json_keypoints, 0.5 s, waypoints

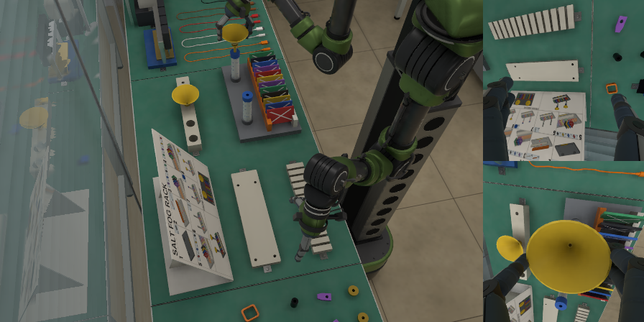R 356 -442 248, 16 3 -99, -97 -18 -16, 82, tips 0 -52 145, 12 47 146, -12 48 146. L 366 339 263, 10 -26 -96, 24 94 -23, 126, tips 0 75 145, 12 -74 147, -12 -74 147. Base. Camera 622 785 1299, -13 -55 -83, -97 24 0
{"right": {"points": [337.7, -445.9, 366.3, 405.8, -433.1, 255.9, 307.1, -451.3, 239.8], "thumb": [0.0, -51.5, 145.1], "index": [11.5, 46.6, 146.2], "middle": [-11.5, 47.7, 146.2]}, "left": {"points": [353.7, 370.2, 378.0, 383.9, 407.5, 245.9, 348.7, 269.8, 279.8], "thumb": [0.0, 75.2, 145.4], "index": [11.5, -74.1, 146.5], "middle": [-11.5, -74.1, 146.5]}, "base": [0.0, 0.0, 0.000]}

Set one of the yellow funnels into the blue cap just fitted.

{"right": {"points": [336.9, -446.1, 355.3, 403.0, -432.9, 244.8, 308.6, -450.1, 229.0], "thumb": [0.0, -49.4, 145.2], "index": [11.5, 44.6, 146.4], "middle": [-11.5, 45.2, 146.3]}, "left": {"points": [353.1, 370.2, 377.8, 383.9, 407.5, 245.9, 349.2, 269.7, 279.8]}, "base": [-0.6, 0.4, 0.000]}
